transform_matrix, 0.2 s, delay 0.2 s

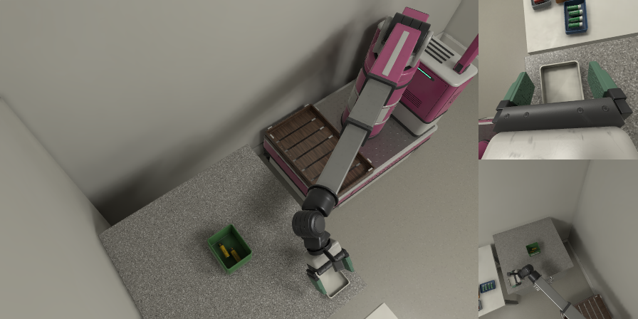R 848 555 50, 1 77 -64, 100 0 1, 94. Camera 1208 587 1145, -29 -40 -87, -81 58 1
matrix: -0.004 1.000 0.006 0.848 0.639 -0.002 0.769 0.555 0.769 0.007 -0.639 0.050; gripper: 0.094

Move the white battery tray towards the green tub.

matrix: -0.004 1.000 0.006 0.848 0.639 -0.002 0.769 0.557 0.769 0.007 -0.639 0.026
